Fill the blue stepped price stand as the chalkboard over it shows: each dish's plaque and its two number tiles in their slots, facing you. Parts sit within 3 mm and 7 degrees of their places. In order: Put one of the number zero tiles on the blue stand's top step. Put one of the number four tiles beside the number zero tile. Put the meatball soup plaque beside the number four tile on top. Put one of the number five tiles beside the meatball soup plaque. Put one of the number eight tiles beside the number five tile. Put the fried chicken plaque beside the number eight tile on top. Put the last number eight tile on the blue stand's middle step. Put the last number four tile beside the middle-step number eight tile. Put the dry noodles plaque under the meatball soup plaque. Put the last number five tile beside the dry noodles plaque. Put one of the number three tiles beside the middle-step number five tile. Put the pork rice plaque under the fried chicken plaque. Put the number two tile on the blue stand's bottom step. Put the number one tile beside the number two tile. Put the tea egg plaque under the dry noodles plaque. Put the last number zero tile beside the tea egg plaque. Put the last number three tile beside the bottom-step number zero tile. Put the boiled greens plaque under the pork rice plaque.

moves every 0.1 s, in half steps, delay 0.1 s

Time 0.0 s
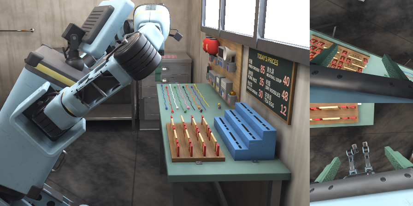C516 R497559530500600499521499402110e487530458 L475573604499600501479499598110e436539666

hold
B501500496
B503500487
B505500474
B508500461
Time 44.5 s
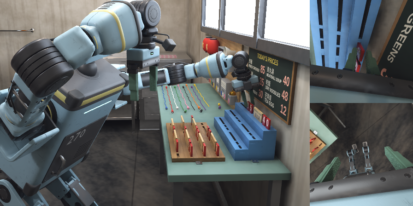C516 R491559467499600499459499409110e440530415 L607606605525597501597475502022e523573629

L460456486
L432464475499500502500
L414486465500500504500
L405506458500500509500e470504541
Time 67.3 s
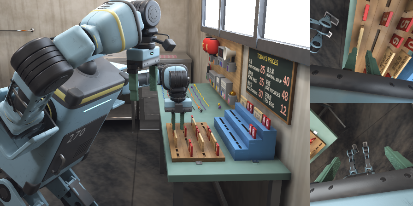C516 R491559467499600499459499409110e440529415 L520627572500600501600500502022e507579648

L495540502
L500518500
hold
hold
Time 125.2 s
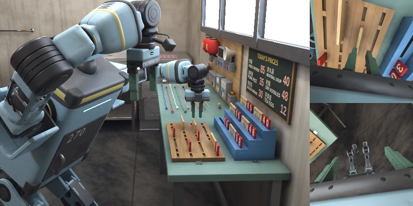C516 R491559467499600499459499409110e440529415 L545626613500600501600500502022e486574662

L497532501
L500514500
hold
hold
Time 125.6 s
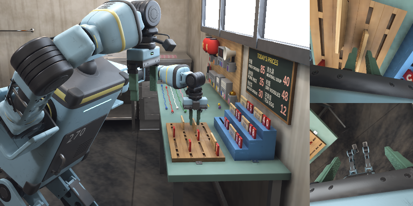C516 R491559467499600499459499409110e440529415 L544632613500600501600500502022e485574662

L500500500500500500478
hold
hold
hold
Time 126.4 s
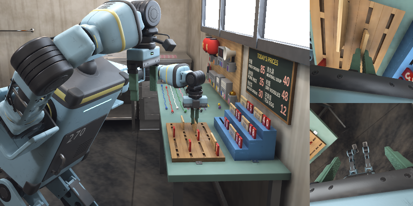C516 R491559467499600499459499409110e440529415 L544628613500600501600500502007e485574662

L525414508
L553434520
L578466533
L593498538
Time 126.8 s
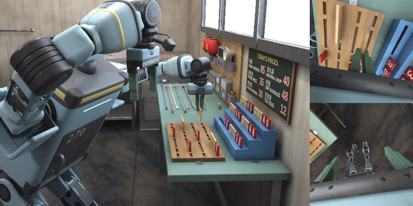C516 R491559467499600499459499409110e440529415 L555614617499600501600501502007e492574659

L596520536e554504469
L593528529e553500466
L583526522
L561520513
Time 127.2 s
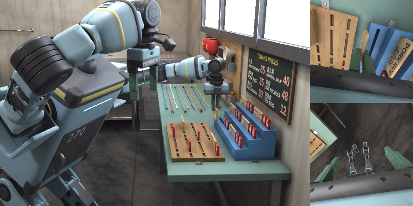C516 R491559467499600499459499409110e440529415 L574619623499600500600501502007e504575651

L540514505
L520506501
hold
hold
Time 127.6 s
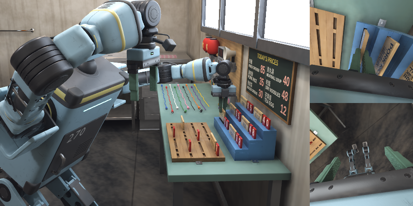C516 R491559467499600499459499409110e440529415 L580620624500600501600500502007e507575648

hold
L499504502
L499508502
L499510502
L500512500
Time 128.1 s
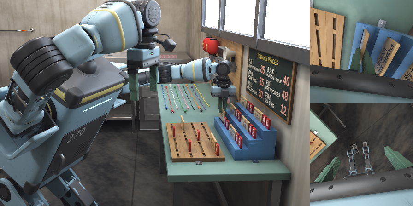C516 R491559467499600499459499409110e440529415 L579622624500600501600500502007e507576648

L500512500
L500512500
L500512500
L500510500
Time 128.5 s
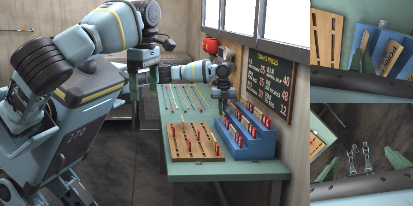C516 R491559467499600499459499409110e440529415 L579624624500600501600500502007e507576648

L500510500500500500515
hold
L500504500
hold
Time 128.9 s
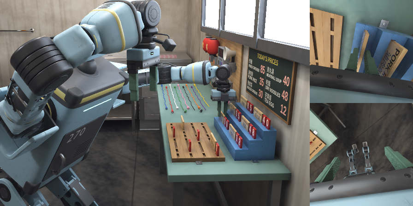C516 R491559467499600499459499409110e440529415 L579626624500600501600500502022e507577648

L500500500
hold
hold
L500480500
L496458498
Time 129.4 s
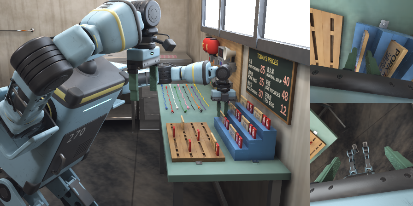C516 R491559467499600499459499409110e440529415 L579625624499600501600501502022e507576648

L484432492
L465418485500500500540
L444424474500500500540
L423444466500500500540
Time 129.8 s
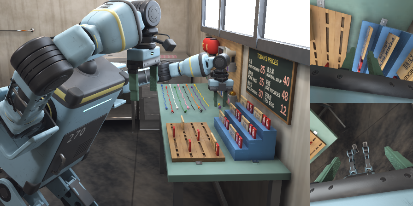C516 R491559467499600499459499409110e440529415 L572609621500600501600500502045e504574650

L412460462499500502536
L408472460
L410482461
L419488465
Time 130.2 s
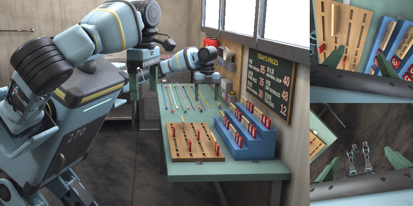C516 R491559467499600499459499409110e440529415 L553602613500600501600500502081e496573657

L441492475
L463496484
L482500491
hold
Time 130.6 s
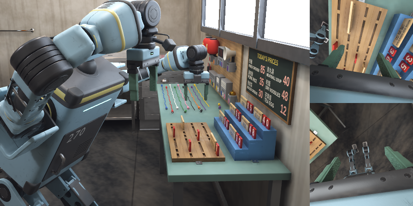C516 R491559467499600499459499409110e440529415 L544601609500600501600500502081e492573659

hold
hold
hold
hold
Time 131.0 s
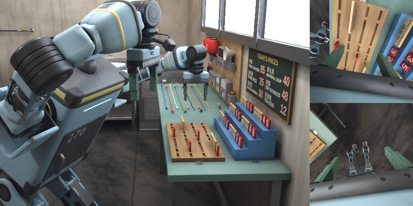C516 R491559467499600499459499409110e440529415 L544601609499600501600500502081e492573659

hold
hold
hold
hold
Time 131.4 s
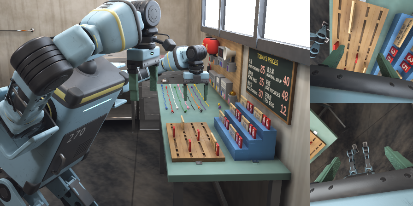C516 R491559467499600499459499409110e440529415 L544601609499600501600501502081e492573659

done
